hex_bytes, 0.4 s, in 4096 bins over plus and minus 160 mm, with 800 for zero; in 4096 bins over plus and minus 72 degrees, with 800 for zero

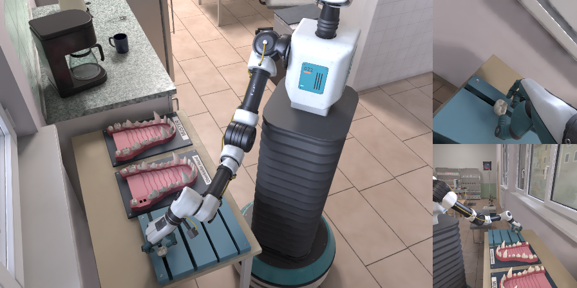R -189 1137 671, -3 100 -2, -93 -4 -38, 24, tips 16 20 106, 16 74 108, 6 43 74, -10 40 66, -21 39 59. Base. Camera 1145, 0 69 72, 100 0 0

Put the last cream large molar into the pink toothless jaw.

806803859800800800D0B80D81E8028147AA8018008007FD8018098087FE7F7806800800800
